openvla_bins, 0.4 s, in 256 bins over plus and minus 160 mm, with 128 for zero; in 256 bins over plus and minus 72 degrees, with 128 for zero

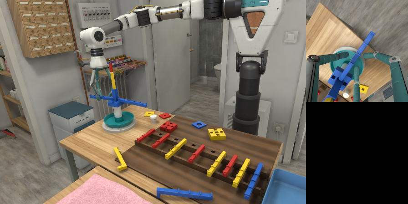R -251 -26 1054, 6 95 30, 45 -30 84, 40, tips 0 -31 199, 21 13 199, -21 12 199. Base. Camera 1339, -7 -92 -38

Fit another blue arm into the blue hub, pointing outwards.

128 120 125 128 128 128 73 128 131 129 127 128 129 128 128 128 128 128 128
